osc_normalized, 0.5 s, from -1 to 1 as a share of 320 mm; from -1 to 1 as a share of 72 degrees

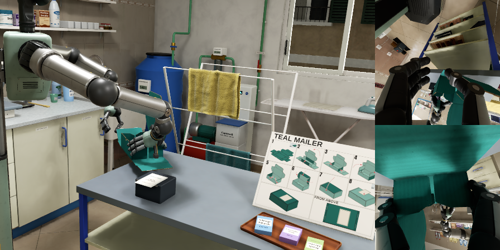R 517 -237 106, -4 76 -65, -100 0 6, 126, tips 0 -90 135, 23 67 148, 0 74 146, -23 74 145. L 455 130 103, -19 -58 -79, 97 0 -24, 29, tips 0 24 145, 23 -23 147, 0 -23 147, -23 -23 146. Base. Camera -34 -1772 639, 43 87 -25, 90 -43 5

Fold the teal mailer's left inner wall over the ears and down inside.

[-0.001, 0.000, 0.160, 0.000, 0.000, 0.000, -1.00, 0.000, -0.005, 0.001, 0.000, 0.003, 0.000, 0.000, 0.004, -0.001, 0.000, -0.009, 0.004, 0.002, -0.001, 0.160, 0.002, 0.000, -0.003, 0.50, 0.000, 0.006, 0.000, 0.000, 0.000, 0.000, 0.000, 0.000, 0.000, 0.000, 0.000, 0.000, 0.000, 0.000, 0.000]
